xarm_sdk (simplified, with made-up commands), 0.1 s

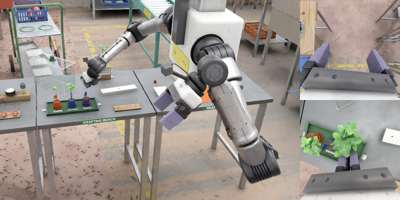R 442 -457 133, 29 -46 -84, -85 -53 0, 5. L 301 482 527, 70 -1 -71, -9 -99 -7, 94. Camera 548 1211 1020, -23 -83 -51, -97 24 5
right.set_servo_cartesian([442.5, -457.3, 133.0, -179.9, -32.8, -58.3])
right.set_gripper_position(46)
left.set_servo_cartesian([300.6, 481.6, 527.4, -174.2, -44.2, -9.3])
left.set_gripper_position(850)

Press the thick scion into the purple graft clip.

right.set_servo_cartesian([444.6, -443.3, 126.9, -179.8, -37.8, -46.9])
right.set_gripper_position(53)
left.set_servo_cartesian([300.8, 481.7, 527.5, -174.2, -44.2, -9.4])
